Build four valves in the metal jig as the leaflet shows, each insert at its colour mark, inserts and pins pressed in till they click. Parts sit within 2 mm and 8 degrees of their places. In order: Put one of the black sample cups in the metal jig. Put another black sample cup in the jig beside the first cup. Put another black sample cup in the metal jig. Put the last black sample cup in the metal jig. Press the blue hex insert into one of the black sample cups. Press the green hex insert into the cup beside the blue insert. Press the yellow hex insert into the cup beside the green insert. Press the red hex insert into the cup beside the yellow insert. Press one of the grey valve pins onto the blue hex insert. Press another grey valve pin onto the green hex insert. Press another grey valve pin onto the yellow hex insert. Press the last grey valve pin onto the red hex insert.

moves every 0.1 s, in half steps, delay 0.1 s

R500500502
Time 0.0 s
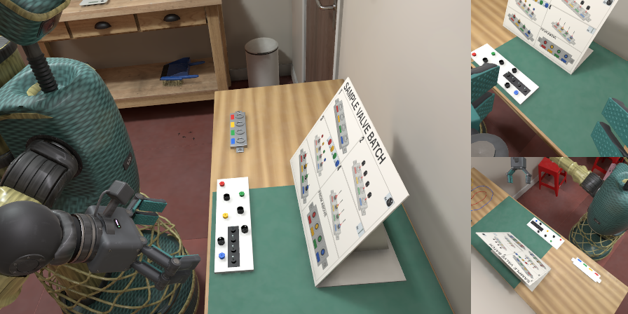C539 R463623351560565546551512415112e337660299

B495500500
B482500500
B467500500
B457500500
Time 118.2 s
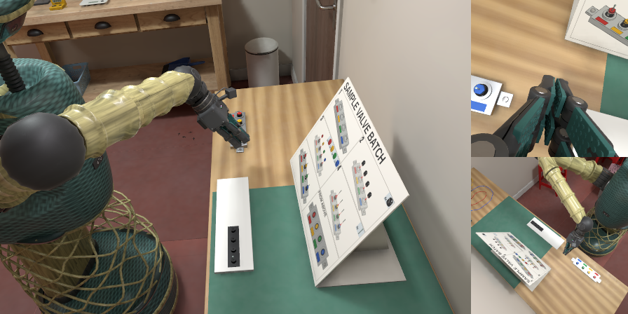C539 R485668477553585501503499400002e421583367

R503500605502494498500
R505500605502494498500
R505500605502494500500
R503500605500494500500
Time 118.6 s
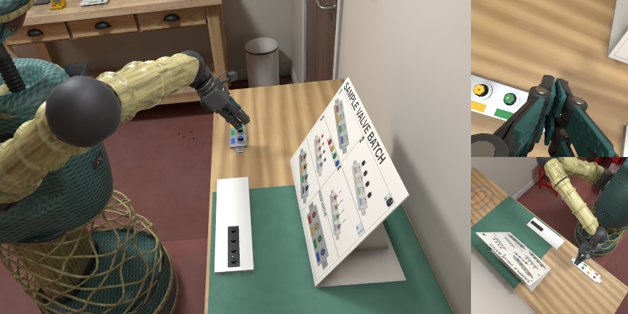C539 R486668500553585503507500400002e431580387

R503506591
R501516575502496498500e528514564
R500524544502496500500
R502528516
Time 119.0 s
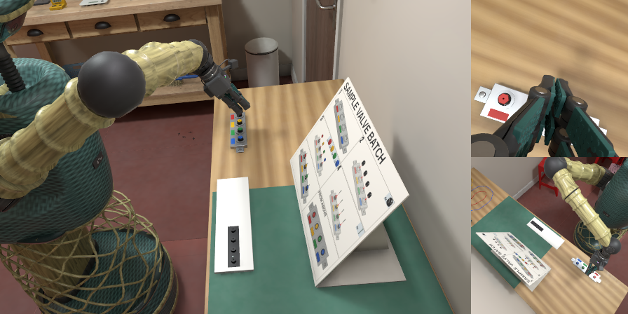C539 R486670520553585505510499400002e437580405

R502516502
hold
hold
hold
hold
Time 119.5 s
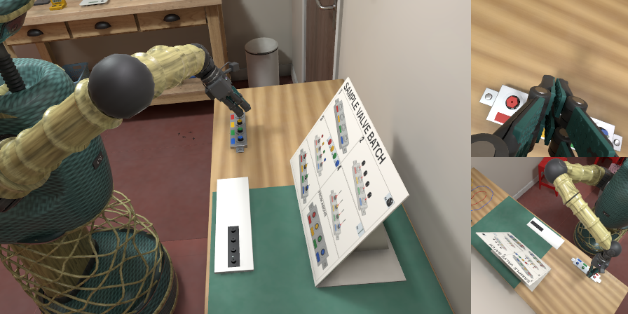C539 R486674522552585506511500401002e439583408

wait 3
R498506498
R498510498
R500512500
R500510502
hold
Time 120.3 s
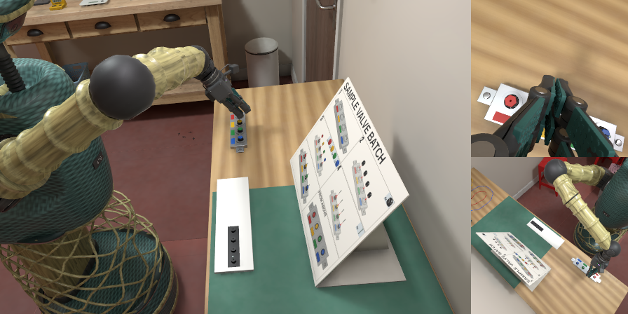C539 R486675522552585506511500401002e440583408

R500504500
hold
hold
R502506500
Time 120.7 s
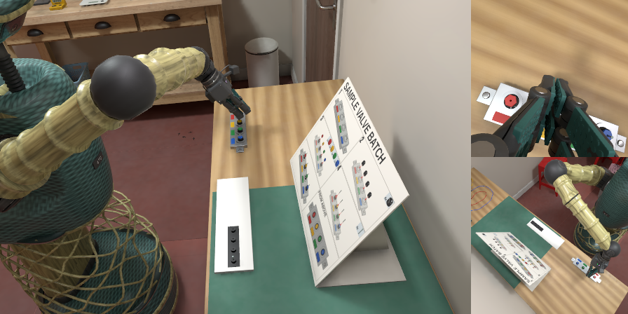C539 R486676522552585506511500401002e440583408

R502512500
R502516500
R502516500
hold
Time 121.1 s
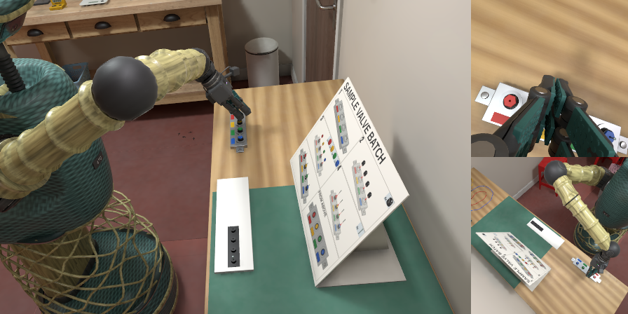C539 R486678522552585506511500401002e440584408

hold
hold
R502500498
R500494498500500500517
